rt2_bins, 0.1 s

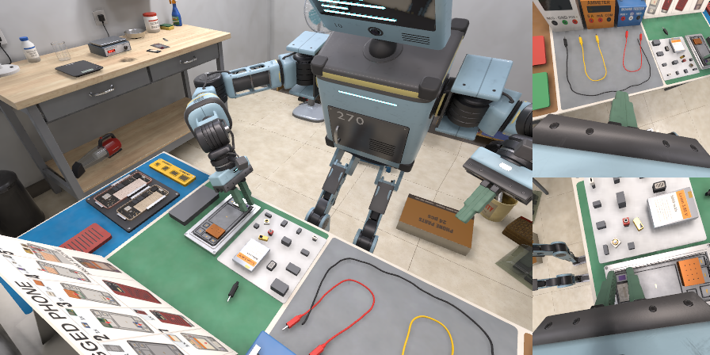R 546 -159 885, 1 47 -88, 100 -2 0, 20. L 457 305 1042, 58 -27 -77, -44 -90 -1, 0. Base. Camera 984 209 1452, -63 -44 -64, -57 82 0

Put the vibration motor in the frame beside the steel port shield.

0 128 128 128 128 128 128 175 128 128 128 128 128 128 255 128 128 128
